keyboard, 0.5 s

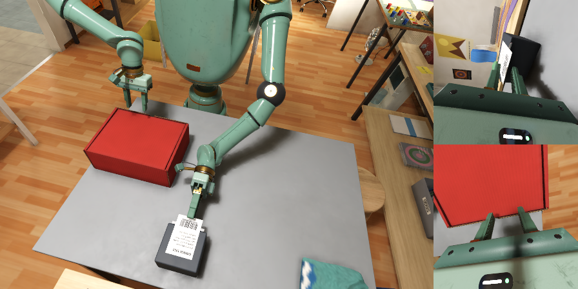R -254 613 648, -6 98 -21, -97 -1 23, 50. L -32 706 277, -24 17 -96, 3 98 17, 23. Base. Camera 784, 5 79 62, 100 -6 0

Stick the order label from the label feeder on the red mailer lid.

L> a3 f1 s9
